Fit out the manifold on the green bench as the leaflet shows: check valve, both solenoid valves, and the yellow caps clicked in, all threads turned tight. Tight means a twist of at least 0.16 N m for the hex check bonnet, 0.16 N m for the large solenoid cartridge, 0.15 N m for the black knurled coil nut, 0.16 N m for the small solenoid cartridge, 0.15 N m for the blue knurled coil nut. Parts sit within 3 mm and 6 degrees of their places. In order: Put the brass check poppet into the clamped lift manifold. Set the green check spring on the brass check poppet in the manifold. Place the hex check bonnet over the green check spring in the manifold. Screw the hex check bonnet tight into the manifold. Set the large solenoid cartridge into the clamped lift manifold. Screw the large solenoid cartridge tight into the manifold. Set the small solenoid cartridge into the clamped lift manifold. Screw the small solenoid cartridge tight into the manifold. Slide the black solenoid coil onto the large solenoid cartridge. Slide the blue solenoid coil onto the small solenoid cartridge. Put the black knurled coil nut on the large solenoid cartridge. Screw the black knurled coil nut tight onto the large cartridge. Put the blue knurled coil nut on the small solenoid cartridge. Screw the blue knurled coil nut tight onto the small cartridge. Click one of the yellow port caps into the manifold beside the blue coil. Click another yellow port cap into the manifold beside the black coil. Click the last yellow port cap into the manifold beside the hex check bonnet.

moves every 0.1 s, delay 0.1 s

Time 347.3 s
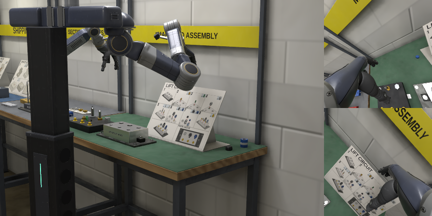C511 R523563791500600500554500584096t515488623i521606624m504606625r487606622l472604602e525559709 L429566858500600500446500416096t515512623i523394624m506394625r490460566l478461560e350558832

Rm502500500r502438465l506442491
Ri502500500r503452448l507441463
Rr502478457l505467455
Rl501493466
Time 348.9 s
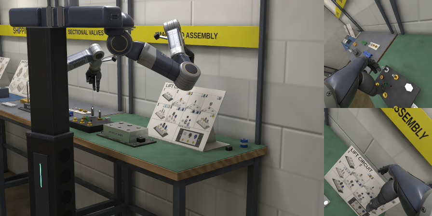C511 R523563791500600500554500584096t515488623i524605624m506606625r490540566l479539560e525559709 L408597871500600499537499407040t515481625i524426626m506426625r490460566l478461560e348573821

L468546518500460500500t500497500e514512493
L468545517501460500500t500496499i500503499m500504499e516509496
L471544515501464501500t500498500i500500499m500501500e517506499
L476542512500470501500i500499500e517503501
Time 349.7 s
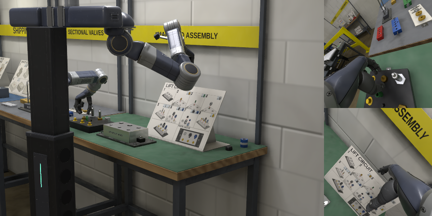C511 R523563792500600500554500584096t515488623i524605624m506606625r490540566l479539560e525559709 L389630882500600500594500466034t515478625i524428625m506429625r490460566l478461560e359580817

hold
L499499499500500500500
hold
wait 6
L500500499
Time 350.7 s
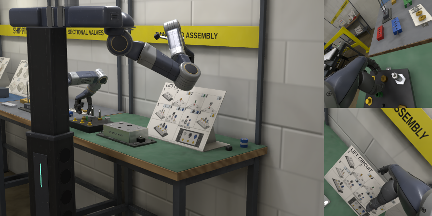C511 R523563791500600500554500584096t515488623i524605624m506606625r490540566l479539560e525559708 L389630882500600500594500466034t515478625i524428625m506429625r490460566l478461560e359580817

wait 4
L499499499
L499499498
hold
L499499499
hold
L499499499
L499500499
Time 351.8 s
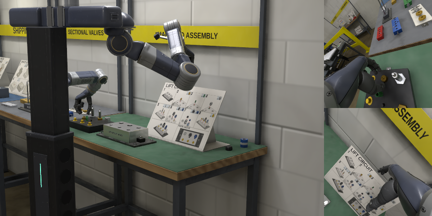C511 R523563791500600500554500584096t515488623i524605624m506606625r490540566l479539560e525559709 L389630882500600500594500466034t515478625i524428625m506429625r490460566l478461560e359580817

L498503500500499500500
L498508500
L498513500
L499515499t500493500i500507500m500507500
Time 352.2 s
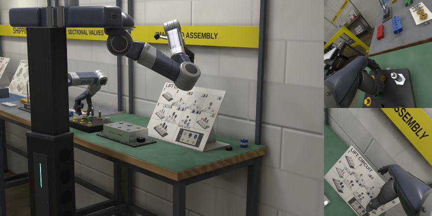C511 R523563791500600500554500584096t515488623i524605624m506606625r490540566l479539560e525559709 L388632882500600500594500467034t515478625i524428625m506429625r490460566l478461560e359581817

L499512499t500488500i500512500m500512500
L500506499t500488500i500512500m500511500
L500502499t500495499i499503499m500502499
Lt501491497i499502499m500502498r500499498l501499498
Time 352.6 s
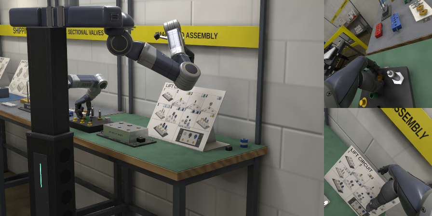C511 R523563791500600500554500584096t515488623i524605624m506606625r490540566l479539560e525559709 L388637882500600500594500467016t515469625i524438626m506438626r490460566l478461560e360582816

Lt501485494i499505497m500505496r500500497
Lr500500497l501500497
Lt501485495i499509497m500508497r500500497l500500498
Lr500500497l500500498
L498496499r500500497l500500498
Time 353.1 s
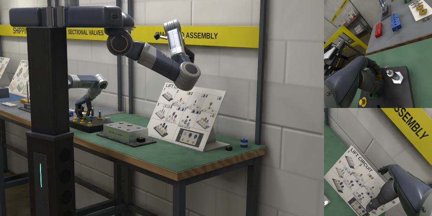C511 R524564791500600500554500584096t515488623i524605624m506606625r490540566l479539560e525559709 L389637882500600500594500467014t515467624i524437625m506438624r490460563l479461557e360582816

L499489499r500500497l501499498
L501479498500501500500
L505465494500503500500r500499497l500499498e495494506
L512459485500506500500e494495505
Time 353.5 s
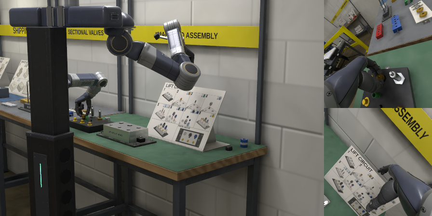C511 R523563791500600500554500584096t515488623i524605624m506606625r490540566l479539560e525559708 L389632882500600500594500466014t515467624i524438625m506438625r491460559l479460554e359581816

L525467472500512500500e498500499
L536479462500517500500r499499499l500499498e503505495
L540491457500519500500e507508493
L541497457500519500500e510508493
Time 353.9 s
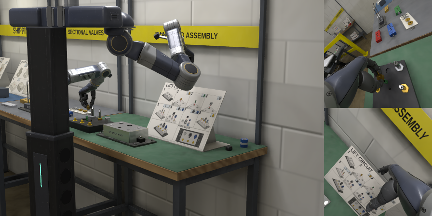C511 R523563791500600500554500584096t515488623i524605624m506606625r490540566l479539560e525559709 L399619871500600500587500451014t515467624i524438625m506438625r490459557l479459552e358581816

L542500457499520500500r500499499e510501500
L541500457499520500500e509489513
L540500457500519500500e512485518
L540501457500519500500e519489513
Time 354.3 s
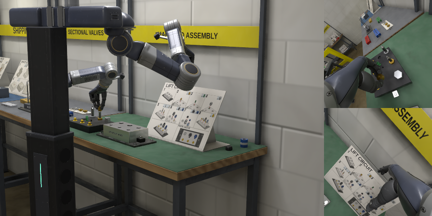C511 R524563791500600500554500584096t515488623i524605624m506606625r490540566l479539560e525559709 L418618853500600500569500427014t515467624i524438625m506438625r490458556l478458551e362581816

L540503457499520499500e525496505
L540506457499520499500e527500500
L539511458499519500500e529502497
L534513464500516500500e527502495
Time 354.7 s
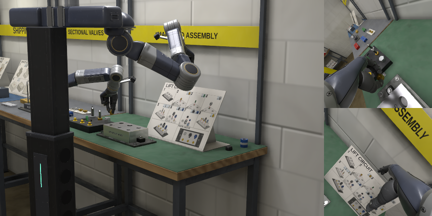C511 R524564791500600500554500584096t515488623i524605624m506606625r490540566l479539560e525559709 L436620834500600500544500410014t515467624i524438625m506438625r490458556l478458551e371579820

L523510475500511499500e518501496
L512505486500506499500
L503502495
hold
